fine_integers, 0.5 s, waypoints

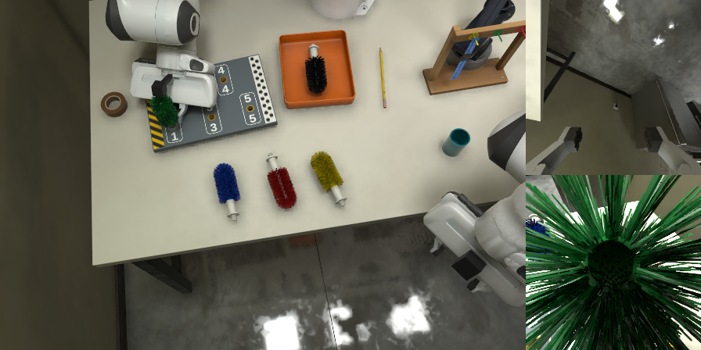R 619 -407 51, 71 45 -54, 53 -85 0, 18. L 516 263 170, 40 -9 -91, 10 99 -5, 70. Camera 826 150 1013, -23 -29 -93, -68 73 -6
61924,-40724,5119,-24429,-7004,-13379,1818,51592,26320,16983,1142,27186,-1000,7012

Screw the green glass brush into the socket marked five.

62270,-41156,5107,-20598,-12076,-11506,1357,51596,26312,16989,1140,27185,-1000,7012
